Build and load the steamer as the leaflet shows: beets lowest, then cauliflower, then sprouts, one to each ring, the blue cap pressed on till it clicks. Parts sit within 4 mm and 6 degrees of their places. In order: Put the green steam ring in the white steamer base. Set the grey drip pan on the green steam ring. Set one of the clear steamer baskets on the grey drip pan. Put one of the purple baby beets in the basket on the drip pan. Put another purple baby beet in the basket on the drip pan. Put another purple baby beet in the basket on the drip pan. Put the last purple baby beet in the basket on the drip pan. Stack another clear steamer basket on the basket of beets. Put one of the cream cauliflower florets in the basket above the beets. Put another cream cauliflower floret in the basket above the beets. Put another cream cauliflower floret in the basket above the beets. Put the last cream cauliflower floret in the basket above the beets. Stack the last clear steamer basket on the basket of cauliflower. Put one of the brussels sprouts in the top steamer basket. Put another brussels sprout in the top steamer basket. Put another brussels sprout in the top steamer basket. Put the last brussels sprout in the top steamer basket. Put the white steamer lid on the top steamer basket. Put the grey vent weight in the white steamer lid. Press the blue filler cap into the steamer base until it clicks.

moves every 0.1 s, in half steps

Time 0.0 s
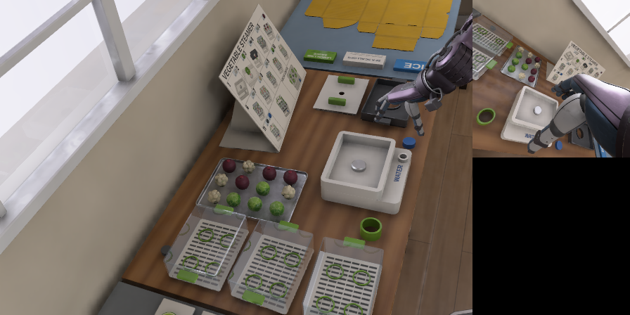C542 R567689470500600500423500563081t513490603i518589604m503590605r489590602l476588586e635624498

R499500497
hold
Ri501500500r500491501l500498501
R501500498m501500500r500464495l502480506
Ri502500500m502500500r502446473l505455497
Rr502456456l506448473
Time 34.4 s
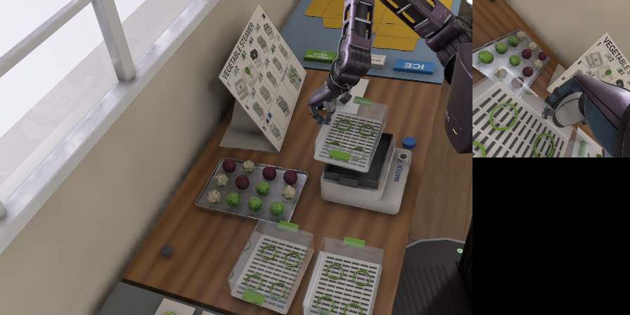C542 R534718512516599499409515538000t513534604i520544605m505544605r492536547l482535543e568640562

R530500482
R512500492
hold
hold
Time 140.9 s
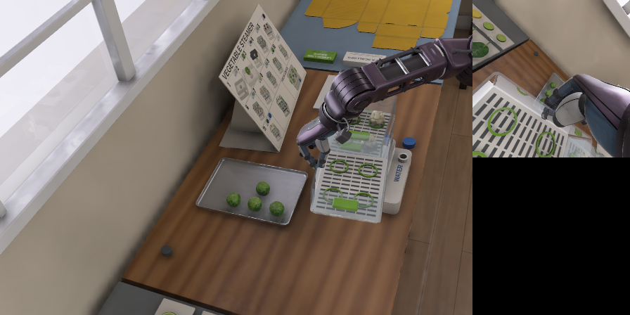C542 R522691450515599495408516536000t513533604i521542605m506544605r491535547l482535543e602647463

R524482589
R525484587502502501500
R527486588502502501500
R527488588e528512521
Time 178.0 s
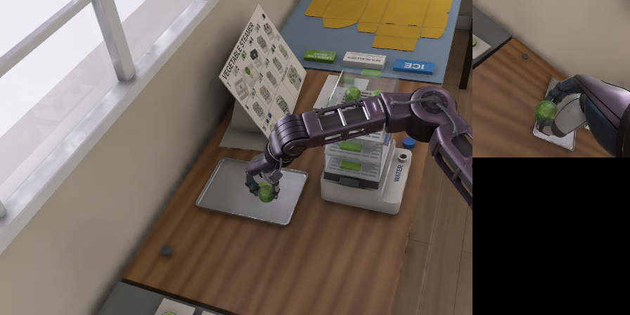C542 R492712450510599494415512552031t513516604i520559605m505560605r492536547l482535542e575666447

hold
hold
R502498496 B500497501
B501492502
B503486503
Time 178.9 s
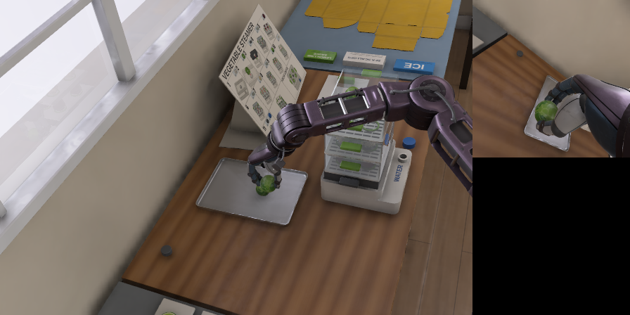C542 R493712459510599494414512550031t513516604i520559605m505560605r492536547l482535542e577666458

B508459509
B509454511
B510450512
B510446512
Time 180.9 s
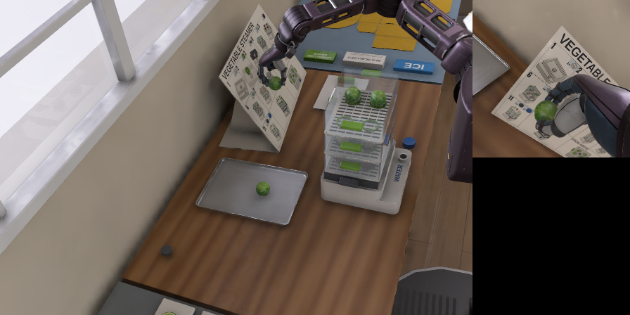C542 R502712558511599496406512532031t514515604i520559605m505559605r492536547l482535542e583666573

B509457510
B508462509
B506467508
B505473506
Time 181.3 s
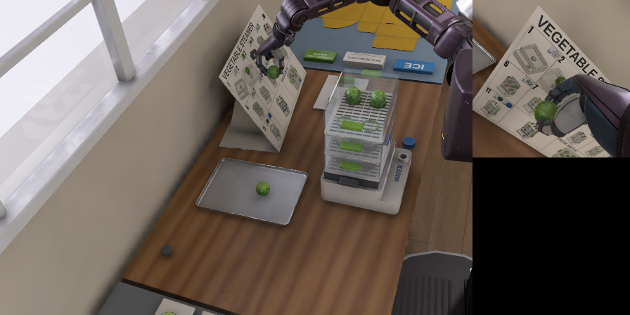C542 R501713571512599496405512530031t514515604i520559605m505559605r492536547l482535542e582666589

B504479504
B503484503
B502490503
Rt500512498
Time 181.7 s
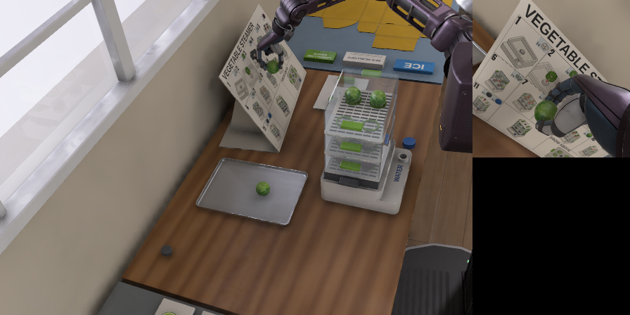C542 R501713577512599496405512529031t514515604i520559605m505559605r492536547l482535542e582666595

hold
hold
hold
hold
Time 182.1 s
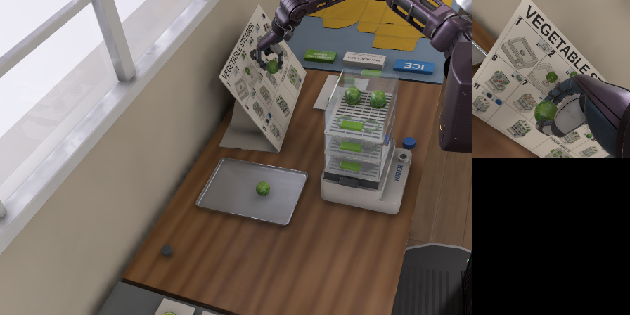C542 R501712576512599496405512529031t514515604i520559605m505559605r492536547l482535542e582666595

R517486477500494500500
R531470448500490500500
R545456426500484500500
R552450416500482500500e519464495
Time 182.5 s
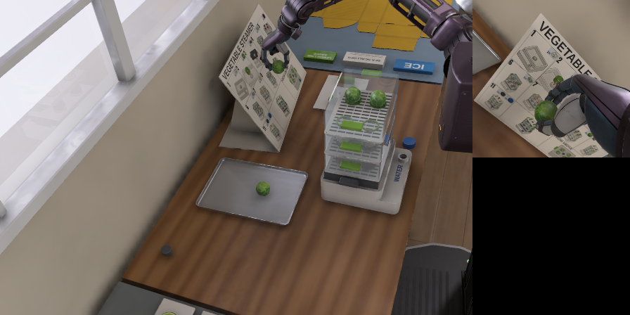C542 R506708568512599497403512522031t514515604i520559605m505559605r492536547l482535542e584663596

R555448410500480500500e521448487
R555448410500480500500t499512498e519448482
R557448409501480498500e519446478
R557448409499480497500e517444472
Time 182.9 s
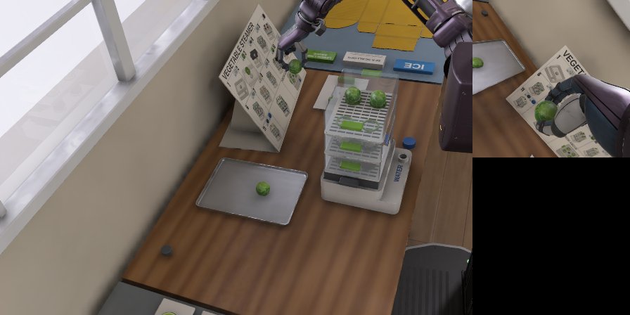C542 R518697551511599499401511509031t513515604i520559605m505559605r492536547l482535542e588652593

R556448407498480499500e515448471
R556450407498478499500e510458472
R556454407500478500500e507460468
R556456407501480498500e514450458
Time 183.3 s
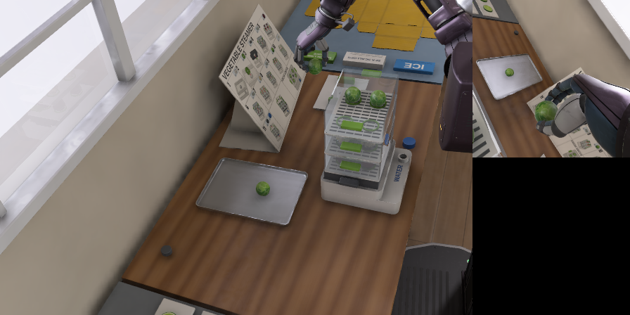C542 R528688535512599500401512496031t513515604i520559605m505559605r492536547l482535542e591642586

R559458406499480497500e514450454
R560460404498478499500e510458456
R559464406500478500500e504466456
R560470404500478500500e499468452
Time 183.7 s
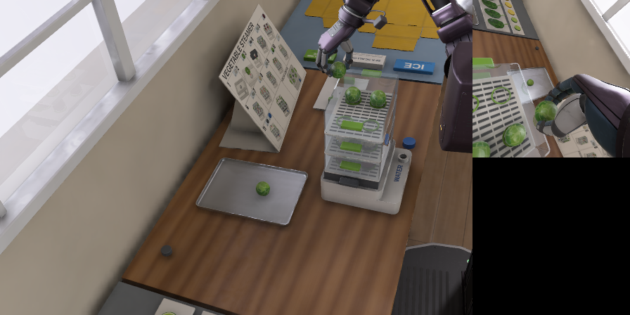C542 R540680516511599502403512481031t513515604i520559605m505559605r492536547l482535542e593633576

R558482403498478499500e496470450
R557498405498478499500e489476449
R549534419498482499500e477490457
R536568437501486498500
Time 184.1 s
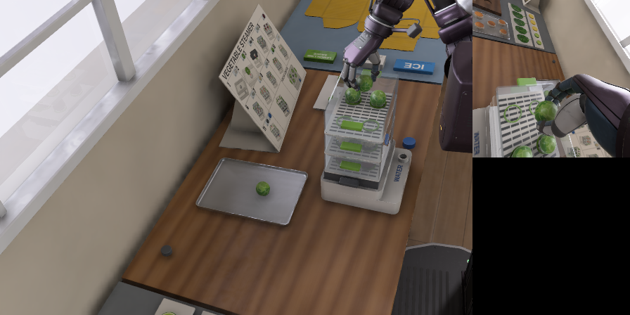C542 R554680495511599505407512465031t513515604i520559605m505559605r492536547l482535542e591628566

R521580463
R509574484498496499500t501513498
R502544495
R501516498
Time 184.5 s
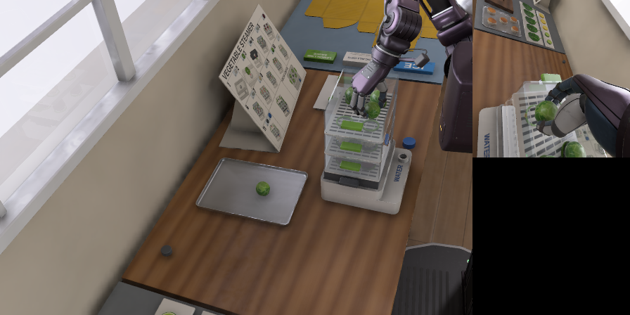C542 R556693490511599505409512461031t513516605i520559605m505559605r492536547l482535542e586629562

hold
hold
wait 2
R498500499
R498502499
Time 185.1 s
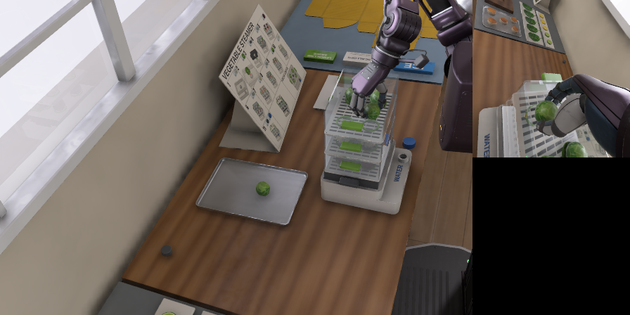C542 R556694490511599504409512461031t513516605i520559605m505559605r492536547l482535542e586629562

R498502499
hold
hold
R499512497
R497526497
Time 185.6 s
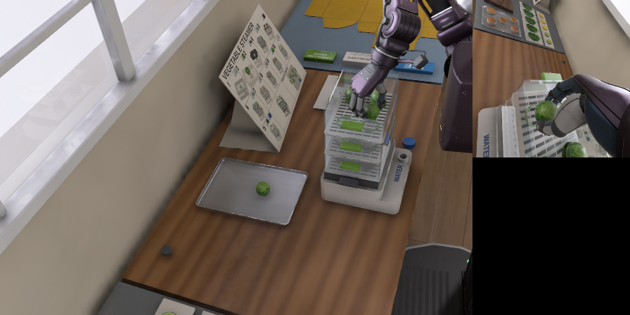C542 R556695490511599504409512461031t513516605i520559605m505559605r492536547l482535542e585630562

R498530495
R500524496
R501514498t502513498
hold
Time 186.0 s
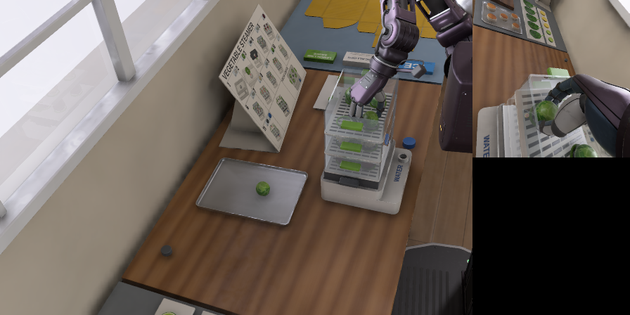C542 R556700490511599504409512461031t513516605i520559605m505559605r492536547l482535542e583630561

hold
hold
Rt500506499i500498499m500497499
Rt499500500i500499500m500499500
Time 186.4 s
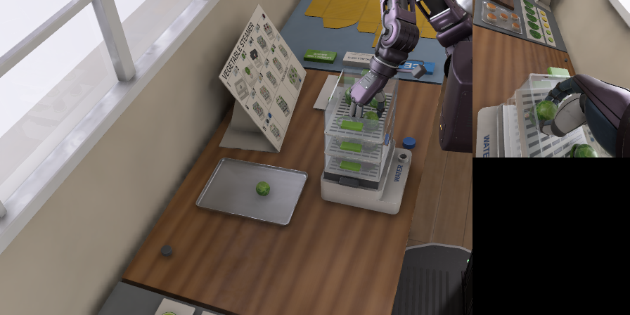C542 R556700490511599504409512461031t514516605i520559605m505559605r492536547l482535542e583630561

Rt500498500i500502500m500502500
Rt500496500i500504500m500504500
Rt500494500i500509500m500509500r500500501l500499501
Rt499495500i500507500r500499504l500498504
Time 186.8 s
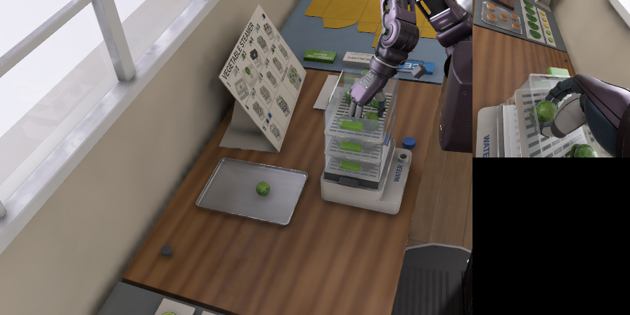C542 R556700490511599504409512461040t514511605i520564605m505564606r492536547l482535543e583630561

Rt499499500m500504500r500499503l500499503
Rr500499505l501498503
R499486497r500499504l501499504
R496458498r500499504e516492507
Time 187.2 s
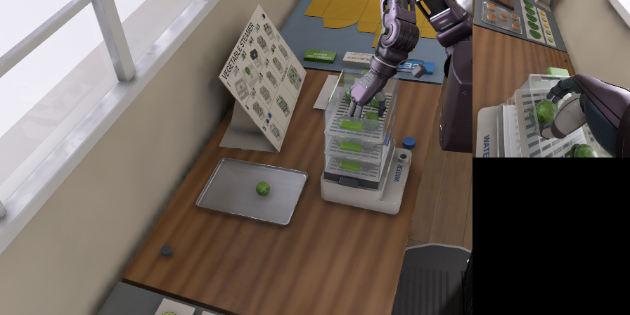C542 R556699490511599504409512461046t513510605i520568605m505568606r492534553l482532547e583630561

R483432499501492503500e518494514
R464418502503484508500
R439424504503474514500l500500501
R418442508502464520500
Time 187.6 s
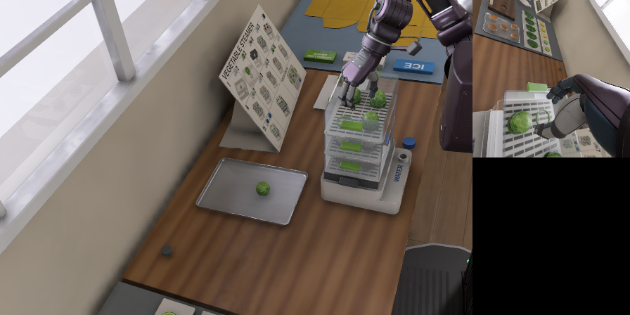C542 R549684491505600506413508452045t513510605i520568605m505568606r492534555l482532549e585631564

R402468509500458524500
R395490511498454525500e456554526
R397510512496454524500
R399526510496456524500
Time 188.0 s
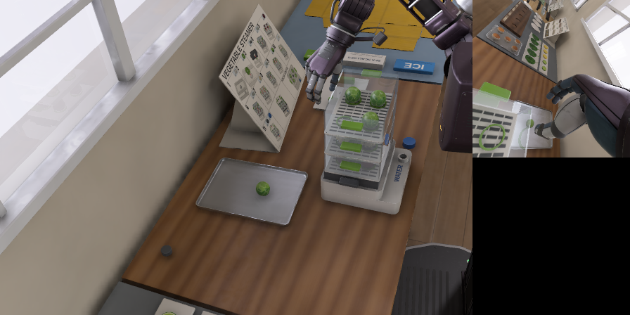C542 R527680493487599504432494427045t513510605i520568605m505568606r492534555l482532550e576642570

R404542510494458524500
R408554510493460521500
R413564510491462520500e454594515
R420570509490464518500e459596508
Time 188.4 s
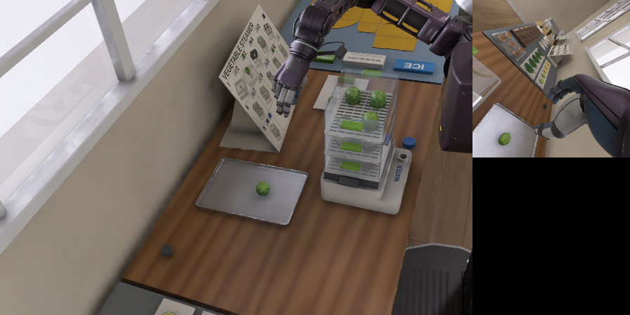C542 R509689495475597494454483413045t513510605i520568605m505568606r492534555l482532550e565660573

R424578508490466518500
R431582507491470516500
R442590507492474514500
R456596505493480510500
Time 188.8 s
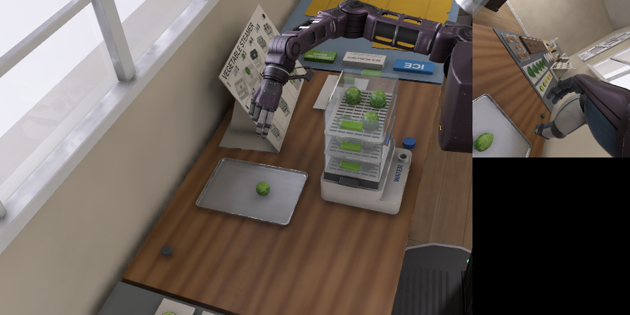C542 R492708497467592479480472406045t513510605i520568605m505568606r492534555l482532550e557683572

R471604502497486507500e490580487
R484606497498492504500
R492608499
R498608499499500502500
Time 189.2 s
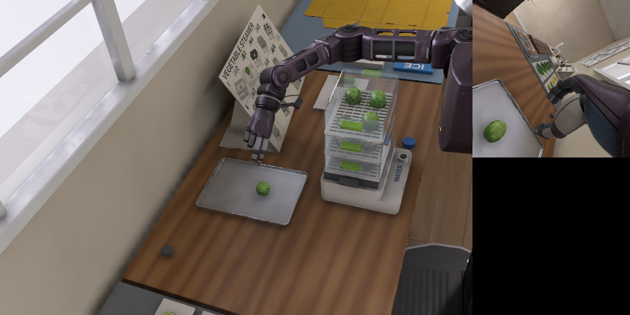C542 R487730497466591475487469406045t513510605i520568605m505568606r492534555l482532550e556699569

R503600499
R503584497e505550489
R502558496e504528491
R502528496
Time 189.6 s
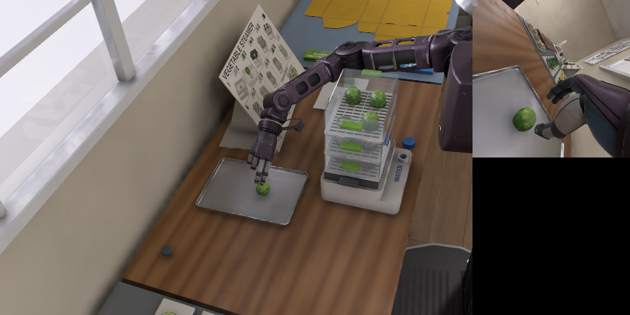C542 R487746497466590474488469406045t513510605i520568605m505568606r492534555l482532550e557709568

hold
hold
hold
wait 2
R503496499
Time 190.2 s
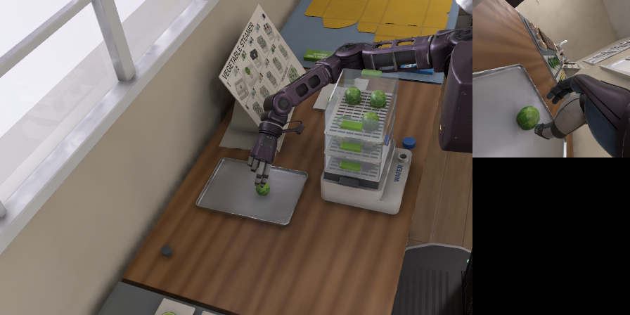C542 R487748497466590475487469406045t513510605i520568605m505568606r492534555l482532550e557710568

hold
hold
hold
R502520496
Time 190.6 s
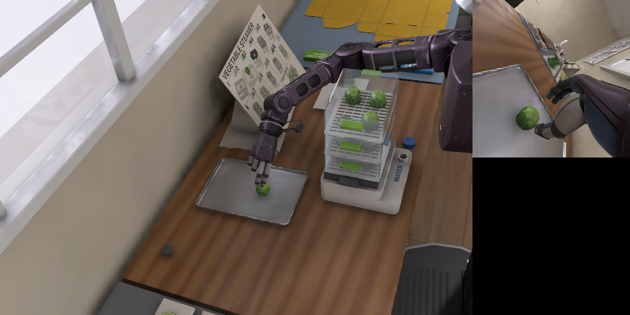C542 R488748497466590475487469406045t513510605i520568605m505568606r492534555l482532550e557710568

R502540496
R502546496
R503538497
R503524497
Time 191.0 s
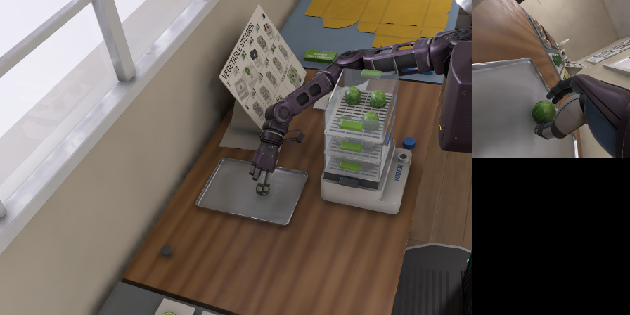C542 R488757497466590475487469406045t513510605i520568605m505568606r492534555l482532550e558715566

hold
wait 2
Rt500510500i500495500m500494500
hold
Rt500505500i500495500m500494500
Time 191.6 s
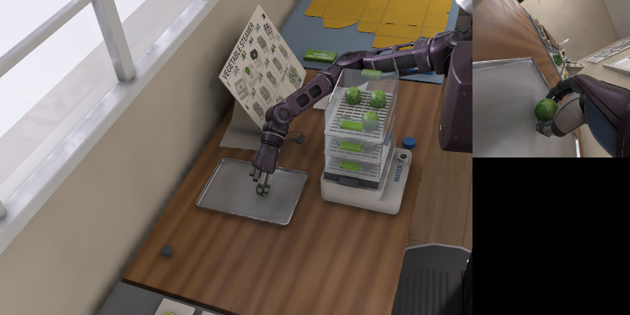C542 R488757497466590475487469406036t513516605i520565605m505565606r492534555l482532550e558716566

Rt500499499i500498500m500500499
Rt500505499m500497499
Rt501511498i499497500m500496499r500501498l500501498
Rt501515497i499495499m500494498r500500497l501500498
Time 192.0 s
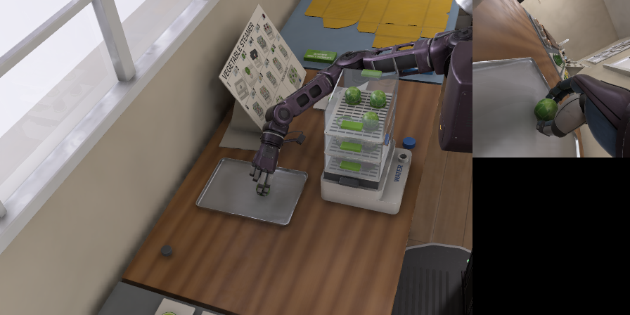C542 R488757497466590475487469406035t513516604i520564605m505564605r492534555l482532550e558716566

hold
Rt501512498i499494499m500493498r500500498l501500498
Rr500500498l500500498
Rr500500498
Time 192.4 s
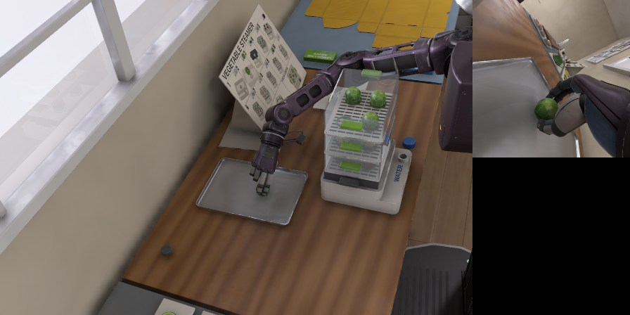C542 R488757497466590475487469406033t513518604i520564605m505563605r492534552l483533547e558716566

Ri500494499m500494499r499500498l500500498
hold
R503484499r500500498l500501498
R503458497500498500500
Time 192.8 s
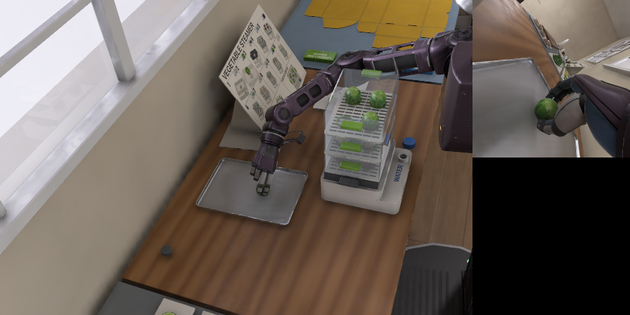C542 R488756497466590475487469406033t513517604i520563605m505563605r492534550l482533545e558715566

R508430497
R514408497500496500500r500501499l500501499e495440526
R524398500500496500500
R531398498500494500500
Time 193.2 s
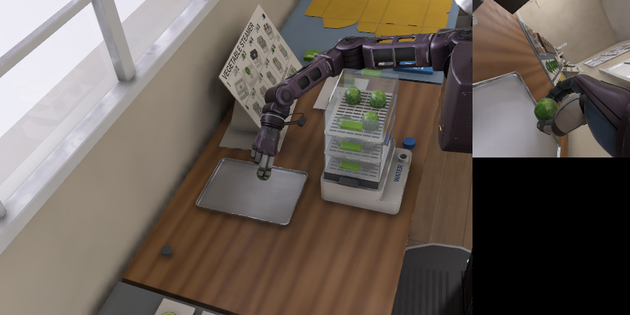C542 R490739497466590474490469406033t513517604i520563605m505563605r492534548l482534543e558704571

R538398499500492500500
R544400500500490500500r499501499l500501499
R547402497500490500500e509440524
R549402498501488498500
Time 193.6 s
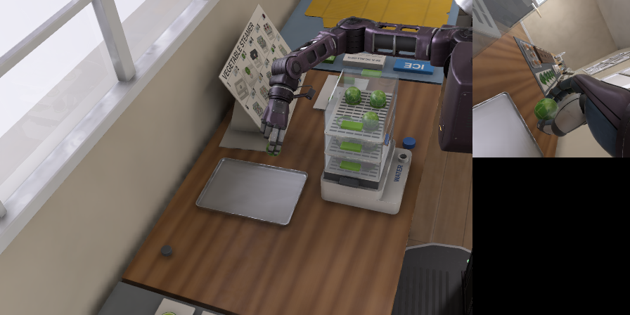C542 R499719497467590472495469405033t513517604i520563605m505563605r491535547l482535543e559693577

R552404496501488498500
R555408498500488500500
R558408497500488500500
R562412499500486500500e516452514
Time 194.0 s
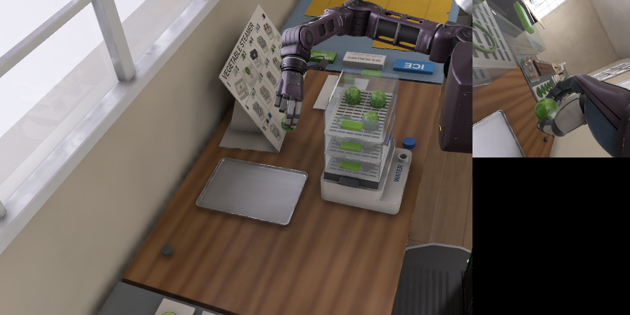C542 R509702497469590470502469405033t513517604i520563605m505563605r491535547l482535543e562683580

R567416497500486500500e520452515
R573420497500484500500e520460515
R580434498499482497500e520470515
R590448498499480497500
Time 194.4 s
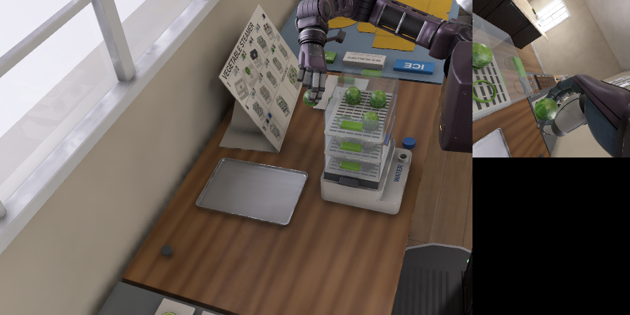C542 R523684497472590467512469406033t513517604i520563605m505563605r491535547l482535543e567674584

R589484497500482500500
R575534498500484500500
R552566496501488498500
R526574496e509536519
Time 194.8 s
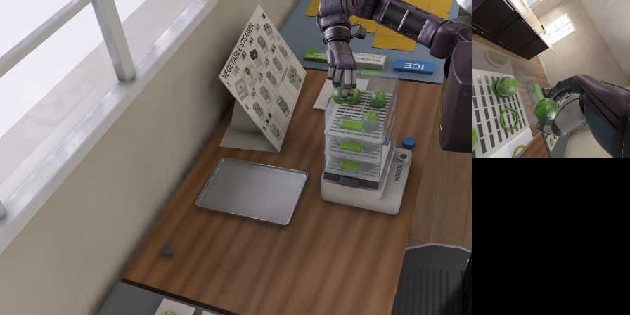C542 R541687498477590464524469408033t513517604i520563605m505563605r491535547l482535543e570677589

R508556497
R503528497500498500500
hold
hold
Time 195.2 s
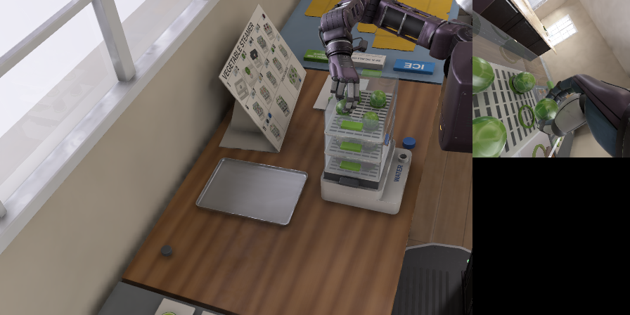C542 R542694497478590463525469408033t513517604i520563605m505563605r491535547l482535543e571680591

hold
R500512496
R500526496
R502530496
R502524496
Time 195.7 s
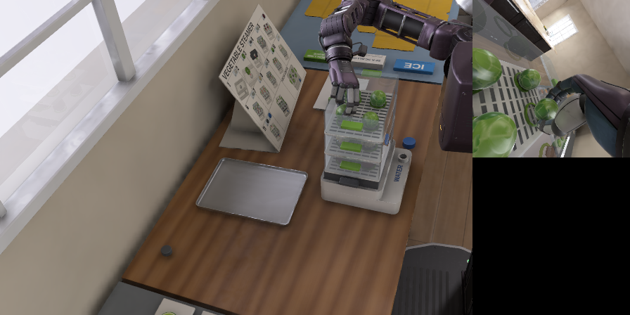C542 R542698497478590463525469408033t513517604i520563605m505563605r491535547l482535543e571683591

R502514496
hold
hold
hold
Rt501506499i499497500m500497500
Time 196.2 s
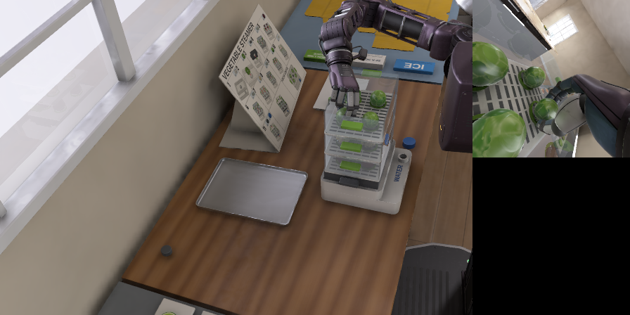C542 R542700497478590463525469408033t513517604i520563605m505563605r491535547l482535543e571684591

Rt499500500i500499500m500499500
Rt500498500i500502500m500502500
Rt500496500i500504500m500504500
Rt500494500i500506500m500506500r500500501l500500501
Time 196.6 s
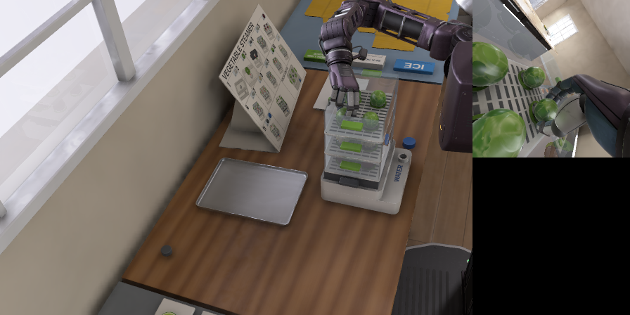C542 R542700497478590463525469408038t512515605i520565605m505565605r491535547l482535543e571684591

Ri500504500m500504500r501498503l501497503
R501500498t500497500i500501500m500501500r500499505l500499503
Rl501499505
R501484498r500500502l500500504
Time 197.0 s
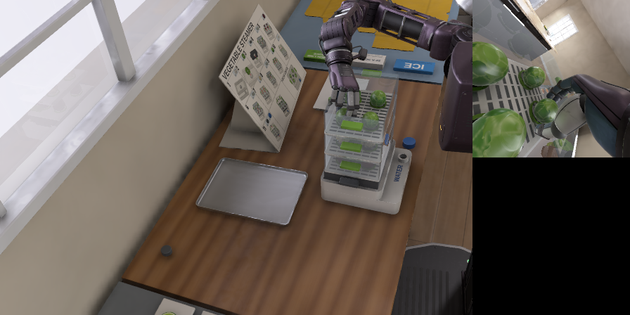C542 R542700497478590463525469408046t512510605i520568605m505568605r491534551l482534546e571684591

R501456498r500500502
R501428498l500499502e500456491
R500406500500502500500r500500502l500500501
R496406518503506499500r500500502
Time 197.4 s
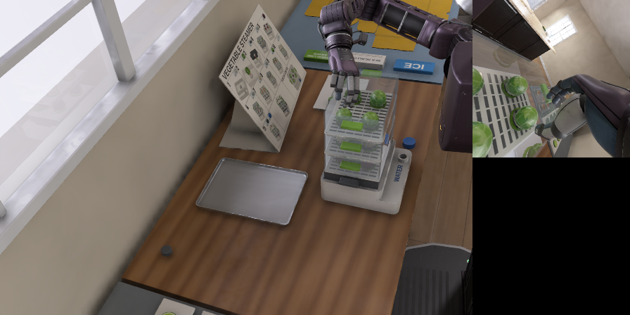C542 R541687498478590464525469408045t512510605i520568605m505568605r492534553l482533549e571676589

R491424546506510496500
R483460573511514494500l501500501
R481504588512518492500r500500501e539498535
R482536590513518490500e545512542
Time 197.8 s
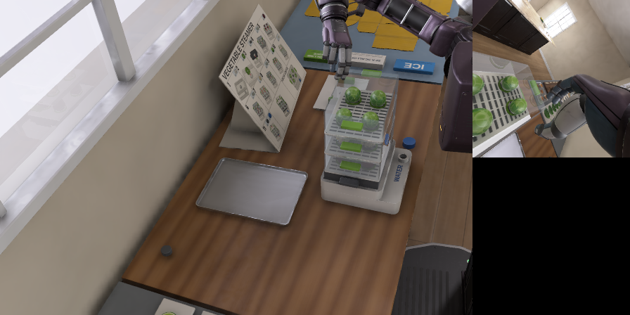C542 R538678511478593471515474405045t512510605i520568605m505568605r492534555l482533550e576672593

R486550592513520490500
R490556592515518491500
R495558587514518493500
R498562584512518492500
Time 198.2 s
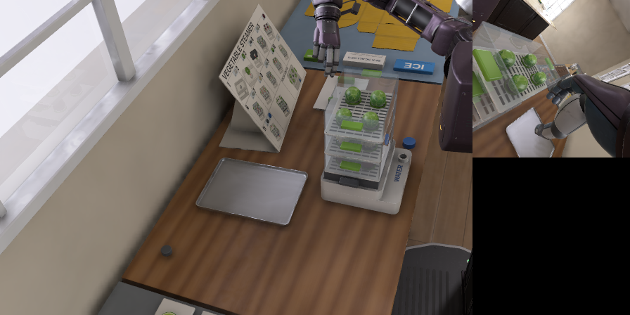C542 R536689531481597483501482402045t512510605i520568605m505568605r492534556l482533550e586677602

R505564583511518490500e552522531
R509566580511516490500
R513570580511516490500
R514574578511516490500
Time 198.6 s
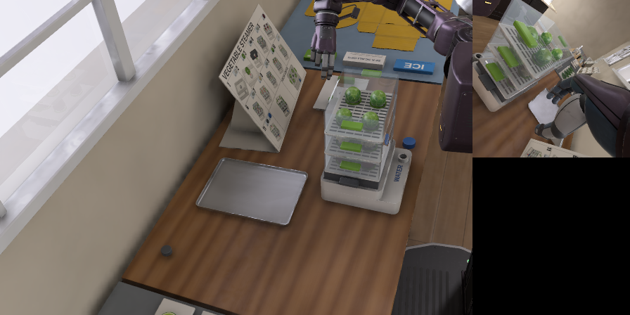C542 R537702547486598490489489401045t512510605i520568605m505568605r492534556l482533550e597683608

R516574577510518491500
R521574572510516491500
R524576570508516491500
R525576568508514491500
